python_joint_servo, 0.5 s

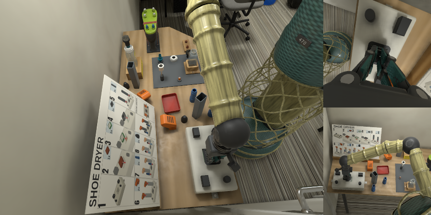R joints 107 1 62 90 -72 -63 8, 680 227 115, 1 1 -100, 96 -29 1, 11. Torso joints 671. Base. Camera 878 317 754, -13 -49 -86, -93 36 -7
arm.servo_j([1.863, 0.016, 1.078, 1.577, -1.256, -1.094, 0.133])
arm.gripper.move(0.011)
torso.move(0.671)
base.move(0.000, 0.000, 0.000)

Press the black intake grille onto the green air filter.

arm.servo_j([1.849, 0.024, 1.047, 1.595, -1.268, -1.063, 0.147])
arm.gripper.move(0.001)
